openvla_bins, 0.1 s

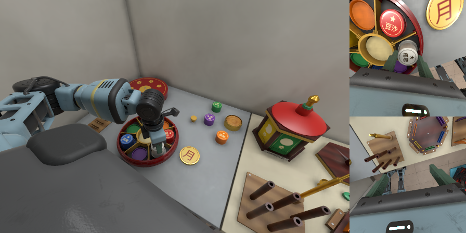R 401 183 181, 0 69 73, 83 41 -38, 110. L -69 110 552, 0 69 72, 36 68 -64, 50. Base. Head 34 46. Camera 539, 0 -69 -72

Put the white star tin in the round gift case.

128 128 128 128 128 128 255 128 130 130 128 128 128 90 128 128 128 128 128
